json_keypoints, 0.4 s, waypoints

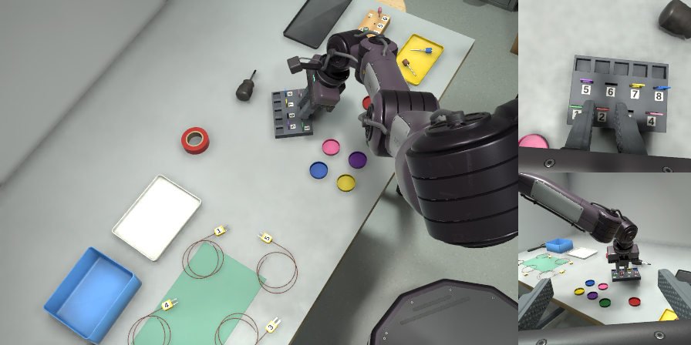R 406 -188 261, 28 96 -7, 96 -28 1, 110. L 583 219 49, 11 44 -89, 97 -26 0, 21. Camera -99 430 1125, 47 -6 -88, -32 -94 -11
{"right": {"points": [373.1, -303.1, 268.9, 343.7, -170.1, 259.7, 468.7, -206.0, 261.3]}, "left": {"points": [569.4, 166.1, 156.2, 602.8, 213.3, 49.1, 563.4, 223.7, 49.1]}}

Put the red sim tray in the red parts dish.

{"right": {"points": [373.1, -303.1, 269.0, 343.7, -170.2, 259.7, 468.7, -206.0, 261.4]}, "left": {"points": [569.3, 166.0, 143.2, 602.9, 212.9, 36.0, 563.5, 223.4, 36.0]}}
